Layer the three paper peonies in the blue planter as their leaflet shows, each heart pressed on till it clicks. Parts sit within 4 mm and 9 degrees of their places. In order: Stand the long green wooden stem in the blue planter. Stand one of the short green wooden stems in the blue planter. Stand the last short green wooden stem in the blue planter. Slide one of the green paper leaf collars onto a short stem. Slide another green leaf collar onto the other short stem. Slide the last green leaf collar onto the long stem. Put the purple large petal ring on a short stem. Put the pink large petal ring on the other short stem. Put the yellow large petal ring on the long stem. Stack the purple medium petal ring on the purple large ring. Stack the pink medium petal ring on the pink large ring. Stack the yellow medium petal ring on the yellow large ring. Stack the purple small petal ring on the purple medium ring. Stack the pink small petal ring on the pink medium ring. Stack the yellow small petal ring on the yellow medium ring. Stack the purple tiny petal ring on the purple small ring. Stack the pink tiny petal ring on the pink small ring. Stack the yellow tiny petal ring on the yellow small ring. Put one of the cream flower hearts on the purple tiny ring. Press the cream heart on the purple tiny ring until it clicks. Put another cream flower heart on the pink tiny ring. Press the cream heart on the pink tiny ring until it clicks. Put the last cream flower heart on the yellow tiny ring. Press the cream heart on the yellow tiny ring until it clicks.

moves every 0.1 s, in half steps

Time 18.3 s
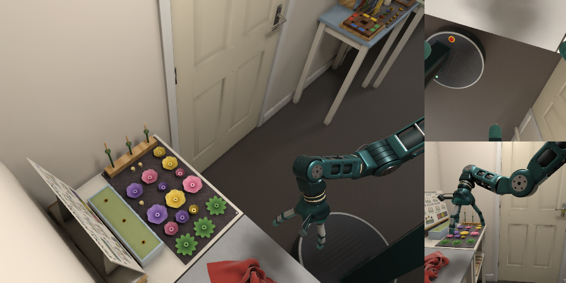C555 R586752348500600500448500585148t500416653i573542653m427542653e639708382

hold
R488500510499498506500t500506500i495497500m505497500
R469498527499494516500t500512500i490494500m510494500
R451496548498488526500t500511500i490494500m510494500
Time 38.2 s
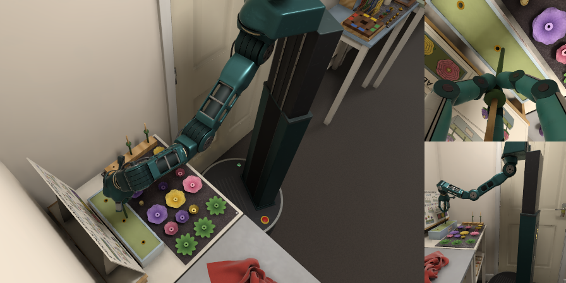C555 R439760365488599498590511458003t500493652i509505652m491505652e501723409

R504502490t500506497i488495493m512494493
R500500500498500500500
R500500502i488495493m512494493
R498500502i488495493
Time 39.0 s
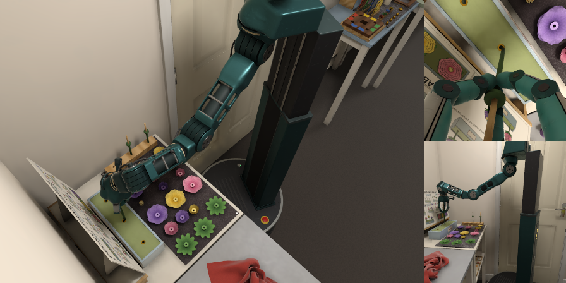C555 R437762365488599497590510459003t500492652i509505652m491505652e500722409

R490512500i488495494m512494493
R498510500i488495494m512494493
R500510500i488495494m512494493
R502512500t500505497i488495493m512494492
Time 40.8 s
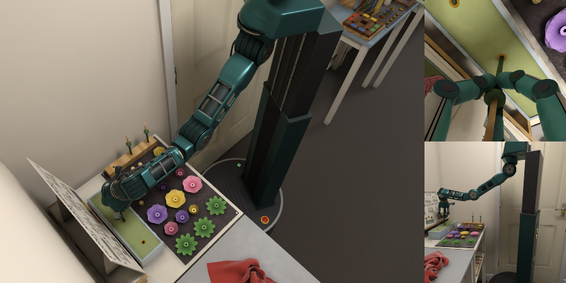C555 R435776366489599497591508458003t500492652i509505652m491505652e500723411

Ri488496493m512495493
R500500500i488496493m513495493
Ri488496493m513495493
Rt500503499i494498497m506497497
Rt500499500i500500501m500500501
Ri501500500m499500500
Rt500498500i501501500m499501500
Rt500498500i502501499m498501499
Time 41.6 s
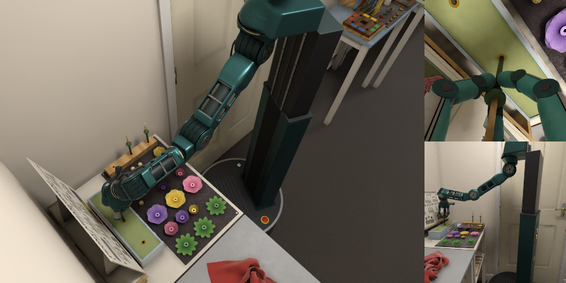C555 R435776366489599497591508458006t500491652i511506653m489506653e500723411

Rt500497500
Rt500490500i507504500m493504500
Rt500487500i510506500m490506500
Rt500489500m492505500
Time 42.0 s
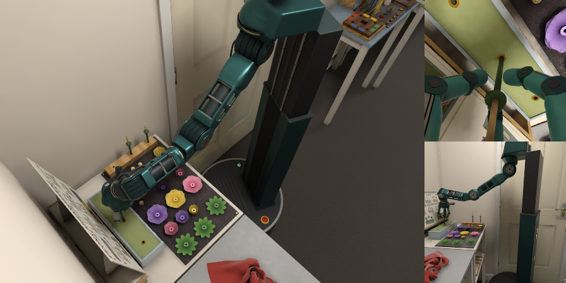C555 R435776366489599497591508458026t500479652i518511652m482511652e500723411

hold
hold
hold
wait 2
R500472500m501500500
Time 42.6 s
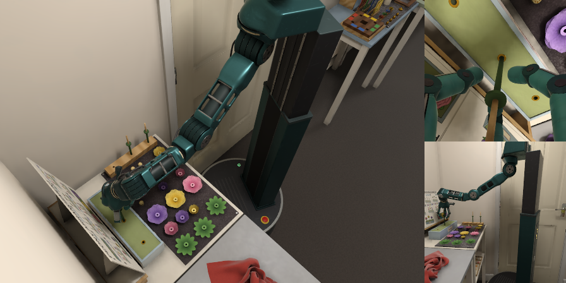C555 R435776366489599497591508458033t500476652i522513652m479512652e500723411

R500440500t500503499i495497498m505497498
R500412500t500501500i499499500m501499500
R504402503500502500500t500501500i499499500m501499500
R519410520500510500500t500504499i496498499m504497499
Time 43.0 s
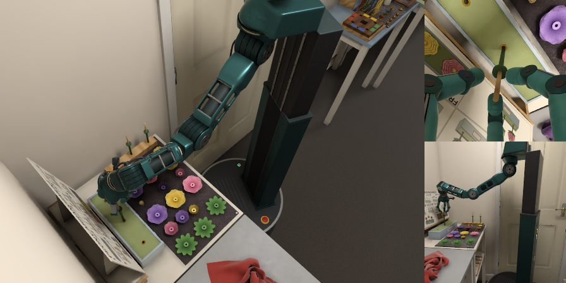C555 R435762366489599496590508458028t500477652i520511651m481511651e499720409

R536432541502520500500t500500501i500500501m500500501
R532470571504528503500t500503499i496498499m504498499
R520502593504532503500t500498501i502501501m497502501
R504522606504534503500i502501501
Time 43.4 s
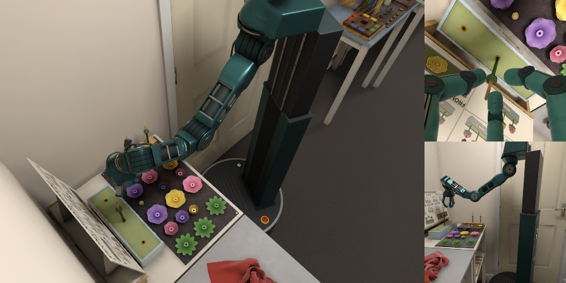C555 R441751376487599499583510445024t500479652i518510651m483510651e501727414

R491526610504534503500
R483528609504534501500
R481526608504534501500
R481526606504534503500
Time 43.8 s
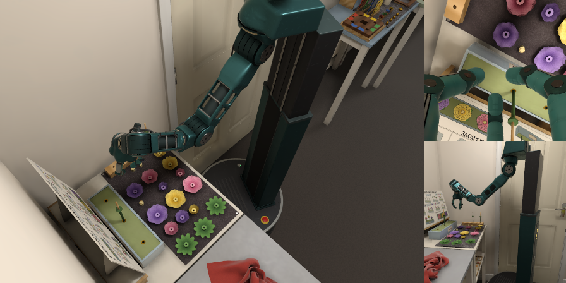C555 R439756399485599504567512427029t500477652i520511652m480511652e501735424

R480526604504532503500
R478526606504532503500
R478526606504532503500
R478526604504532503500
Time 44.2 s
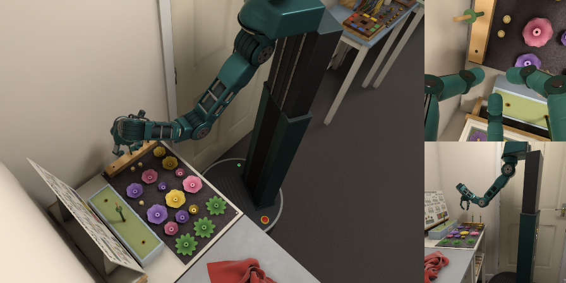C555 R434762425485598509545515412029t500477652i520511652m480511652e499740435

R477526599503532505500
R480524582504526503500
R488522559502518502500
R493512531502510502500
